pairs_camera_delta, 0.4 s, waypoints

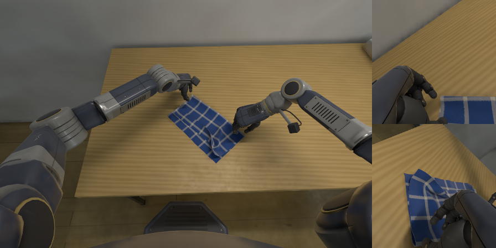R 215 28 707, 0 49 87, -100 8 -5, 13, tips 15 27 123, 16 66 124, 6 44 73, -10 40 65, -21 39 59. L 13 -128 787, 25 52 82, -25 85 -47, 21, tips 15 -22 124, 16 -72 125, 7 -43 74, -10 -40 66, -21 -39 59. Base. Head 0 60. Camera 1478, 0 -49 -87

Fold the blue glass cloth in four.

R: position x=+4 y=+3 z=+9 rotation rx=+0.1 ry=+0.1 rz=-0.1 grip=+11 thumb thumb_x=+0 thumb_y=-8 thumb_z=+1 index index_x=-1 index_y=+8 index_z=+1 middle middle_x=+0 middle_y=+0 middle_z=+2 ring ring_x=+0 ring_y=+0 ring_z=+0 little little_x=+0 little_y=+0 little_z=+1 | L: position x=+18 y=+1 z=+19 rotation rx=-0.9 ry=-3.4 rz=-4.9 grip=+3 thumb thumb_x=+0 thumb_y=+2 thumb_z=+0 index index_x=+0 index_y=-3 index_z=+0 middle middle_x=+0 middle_y=+0 middle_z=+0 ring ring_x=+0 ring_y=+0 ring_z=+0 little little_x=+0 little_y=+0 little_z=+0 | base forward=+0 left=+0 turn_left=+0.0 | head pan=-0.1 tilt=+0.0
